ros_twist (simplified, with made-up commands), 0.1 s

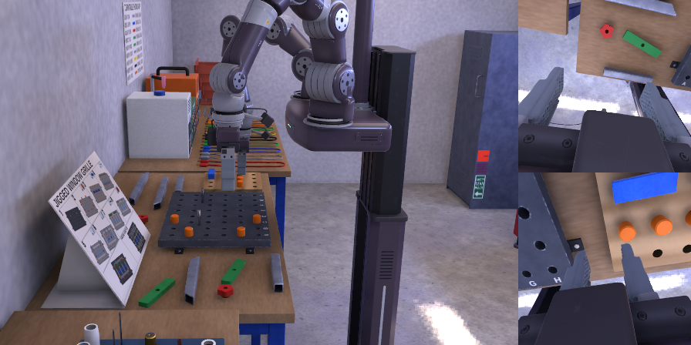R 282 -316 97, 0 1 -100, 0 -100 -1, 40. L 322 432 301, 0 0 -100, 0 -100 0, 94. Base. Camera 310 1671 692, -4 -96 -29, -100 4 2

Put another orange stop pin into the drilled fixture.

right_twist: {linear: {x: 0.014, y: -0.085, z: -0.057}, angular: {x: 0.00, y: 0.00, z: 0.00}}
right_gripper: {position: 0.040}
left_twist: {linear: {x: 0.000, y: 0.000, z: 0.000}, angular: {x: 0.00, y: 0.00, z: 0.00}}
left_gripper: {position: 0.094}
cmd_vel: {linear: {x: 0.000, y: 0.000}, angular: {z: 0.00}}
